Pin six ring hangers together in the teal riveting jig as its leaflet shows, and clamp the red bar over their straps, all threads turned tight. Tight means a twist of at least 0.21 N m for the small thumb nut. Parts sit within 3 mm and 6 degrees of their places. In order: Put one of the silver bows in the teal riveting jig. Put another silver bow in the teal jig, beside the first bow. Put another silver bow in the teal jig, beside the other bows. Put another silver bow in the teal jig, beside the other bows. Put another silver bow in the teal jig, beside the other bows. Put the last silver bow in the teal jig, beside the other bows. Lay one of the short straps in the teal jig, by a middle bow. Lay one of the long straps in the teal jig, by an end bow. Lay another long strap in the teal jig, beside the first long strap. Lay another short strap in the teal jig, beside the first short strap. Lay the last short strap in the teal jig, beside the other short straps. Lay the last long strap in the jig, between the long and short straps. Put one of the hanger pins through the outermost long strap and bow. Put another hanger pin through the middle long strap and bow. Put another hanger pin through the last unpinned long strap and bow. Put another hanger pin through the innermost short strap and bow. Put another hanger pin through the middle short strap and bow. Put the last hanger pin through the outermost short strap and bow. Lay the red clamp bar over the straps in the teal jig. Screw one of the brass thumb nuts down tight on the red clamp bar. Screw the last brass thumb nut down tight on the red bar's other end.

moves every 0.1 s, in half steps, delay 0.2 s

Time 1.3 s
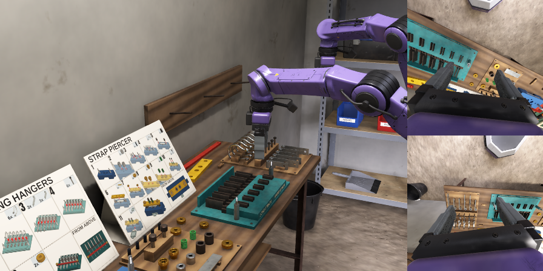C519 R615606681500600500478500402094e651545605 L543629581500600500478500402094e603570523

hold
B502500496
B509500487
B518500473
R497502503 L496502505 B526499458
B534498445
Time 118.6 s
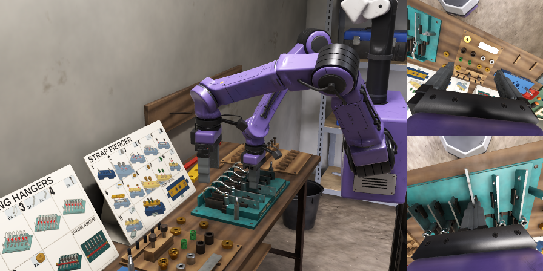C519 R543679623500600500454500411003e589556635 L503629541500600500473500404094e571551498

R483502509
R480500511
R480498511
R483498509
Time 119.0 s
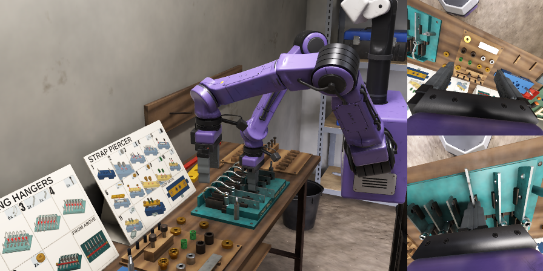C519 R541680624500600500454500411003e587557636 L503629541500600500473500404094e571550498

hold
R495500503
R498498501
hold
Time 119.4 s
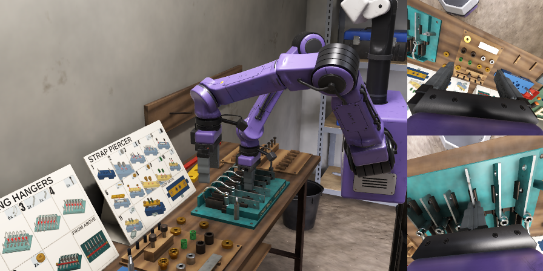C519 R538680626500600500454500411003e586558637 L503629541500600500473500404094e571550498

hold
R500500500500500500523
hold
hold
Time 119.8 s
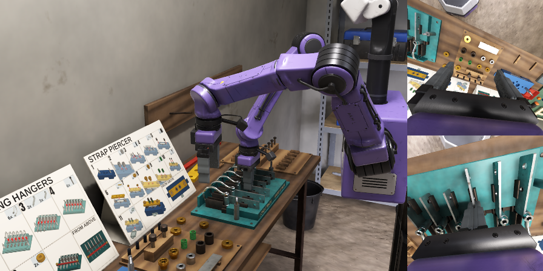C519 R538680626500600500454500411021e586558637 L503629541500600500473500404094e571550498

hold
R500496500
R500476500
R501450502
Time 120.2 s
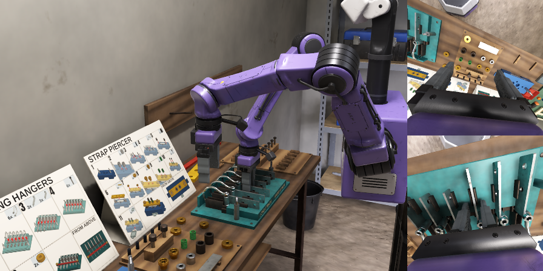C519 R538680626500600500454500411026e586558637 L503629541500600500473500404094e571550498

R505424520
R512414543500500500504
R520434581
R528462610
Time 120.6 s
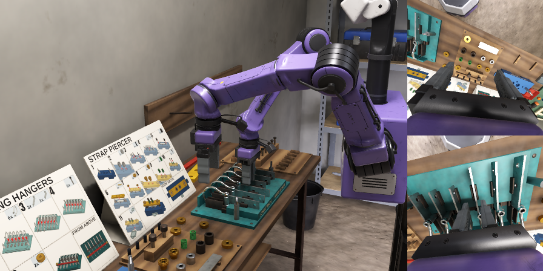C519 R538670628500600500454500411030e593552640 L503629541500600500473500404094e571550498

R532488632
R532498639
R532502639
R534502639
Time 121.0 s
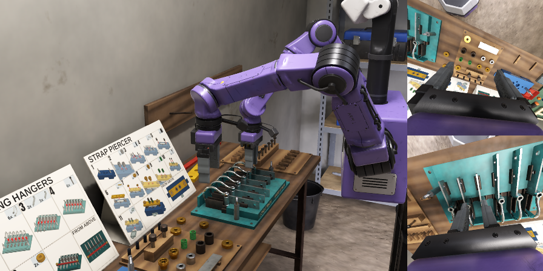C519 R543665648500600500454499411030e600548652 L503629541500600500473500404094e571551498

R534500639e536506577
R533500641e536508577
R533500641e536512575
R533500641
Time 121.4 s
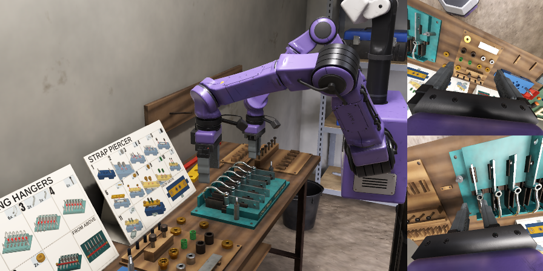C519 R549665671500600499454499411030e606549665 L503629541500600500473500404094e571551498

R532500639
R530502632
R526508616
R522516594
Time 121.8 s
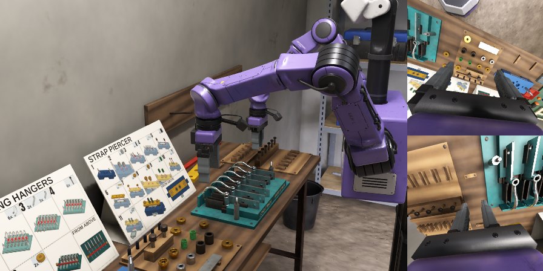C519 R554665694500600499454499411030e612552677 L503629541500600500473500404094e571550498

R515524563
R507524533
R503518511
R499510502
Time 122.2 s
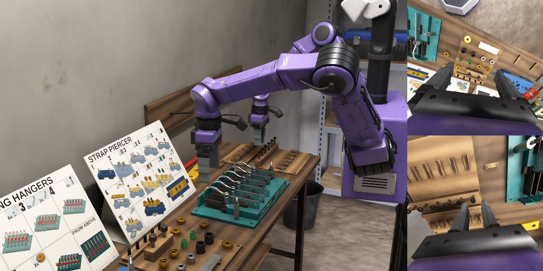C519 R557669706500600499454499411030e613555683 L503629541500600500473500404094e571550498

hold
hold
hold
R500520500
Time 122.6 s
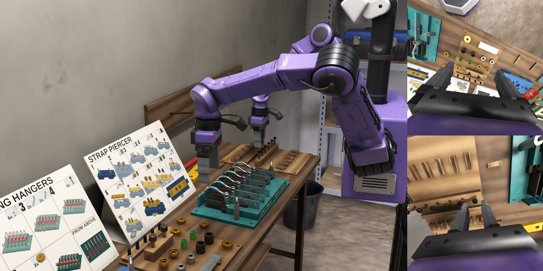C519 R557670707500600500454500411030e612556683 L503629541500600500473500404094e571550498

R500538500
R501546498
R500538500
R500522500
hold
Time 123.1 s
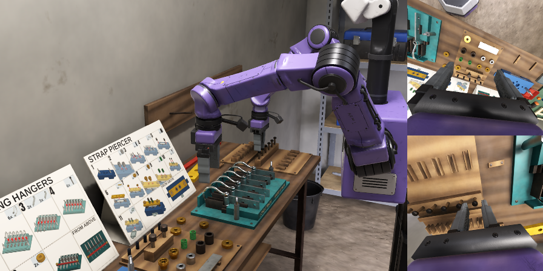C519 R557675707500600500454500411030e608559684 L503629541500600500473500404094e571550498

hold
R502500499500500500479
hold
hold
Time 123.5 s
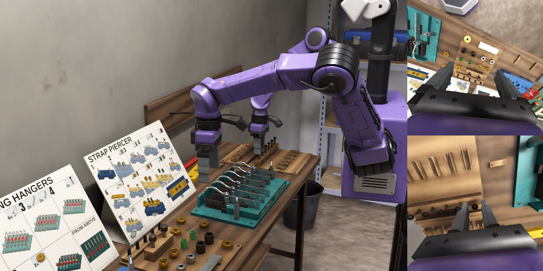C519 R557677707500600500454500411028e608559685 L503629541500600500473500404094e571550498

R500500500
R500496500500500500496
R500476500500500500504
R500450500e531478493
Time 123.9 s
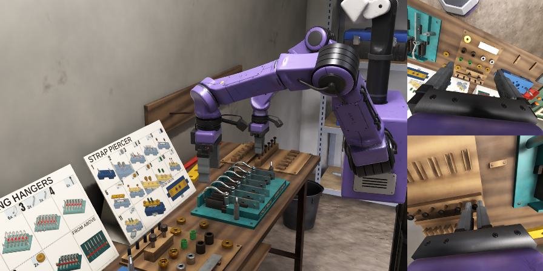C519 R557677707500600500454500411013e608559685 L503629541500600500473500404094e571550498

R500418500
R499398496
R492390477
R481396451
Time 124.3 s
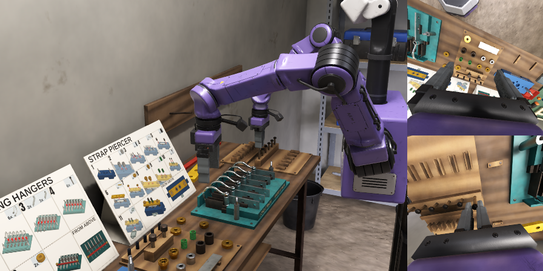C519 R557666707500600500454500411013e614555682 L503629541500600500473500404094e571551498

R466426417
R456460389
R450486373
R447498368e462488445
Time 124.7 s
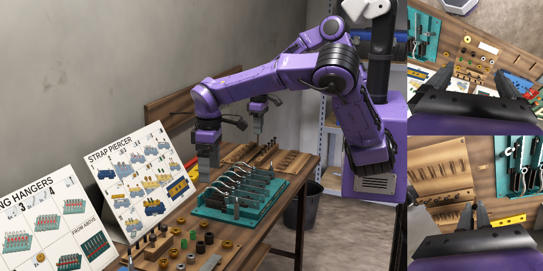C519 R552652695500600500454500411013e617548673 L503629541500600500473500404094e571551498

R448500366
R448500366
R448500366
R448500366
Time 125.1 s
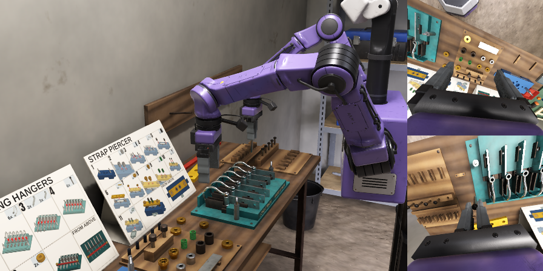C519 R544652673500600501454501411013e610546663 L503629541500600500473500404094e571550498

R448502364
R448502364
R446500363
R446500365
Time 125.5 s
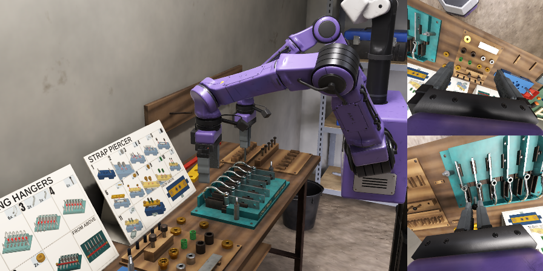C519 R535652651501600501454501411013e602547651 L503629541500600500473500404094e571550498

R446500365
R446500365
R448500366e458534450
R450502371e454540472
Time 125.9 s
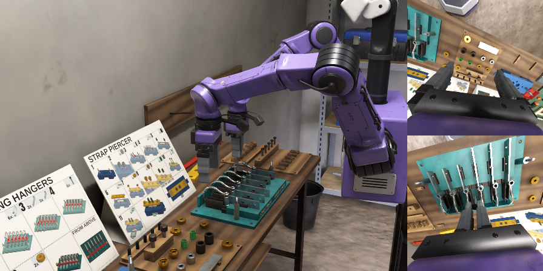C519 R526652628501600501454501411013e595551639 L503629541500600500473500404094e571550498

R457512391e452542486
R466524417e454542493
R477530450e465532500
R489530474e476524505
